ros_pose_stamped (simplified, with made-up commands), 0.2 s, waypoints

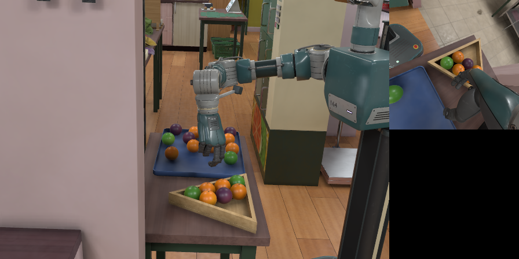R 509 -54 866, 3 -45 -89, -8 89 -45, 54, tips 15 12 125, 24 81 125, 6 81 126, -10 40 66, -22 39 59. Camera 973 1044 1419, -33 -87 -37, -94 34 3
pose: {position: {x: 0.5094, y: -0.0541, z: 0.8664}, orientation: {x: -0.045, y: 0.971, z: -0.234, w: 0.006}}
gripper: {position: 0.0541}
thumb: {thumb_x: 0.0150, thumb_y: 0.0120, thumb_z: 0.1246}
index: {index_x: 0.0236, index_y: 0.0814, index_z: 0.1255}
middle: {middle_x: 0.0060, middle_y: 0.0809, middle_z: 0.1257}
ring: {ring_x: -0.0100, ring_y: 0.0401, ring_z: 0.0658}
little: {little_x: -0.0216, little_y: 0.0394, little_z: 0.0594}

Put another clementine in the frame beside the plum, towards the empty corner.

pose: {position: {x: 0.5249, y: -0.1001, z: 0.8595}, orientation: {x: -0.094, y: 0.968, z: -0.233, w: 0.018}}
thumb: {thumb_x: 0.0150, thumb_y: 0.0123, thumb_z: 0.1246}
index: {index_x: 0.0235, index_y: 0.0808, index_z: 0.1255}
middle: {middle_x: 0.0060, middle_y: 0.0807, middle_z: 0.1256}
ring: {ring_x: -0.0101, ring_y: 0.0396, ring_z: 0.0651}
little: {little_x: -0.0210, little_y: 0.0395, little_z: 0.0586}
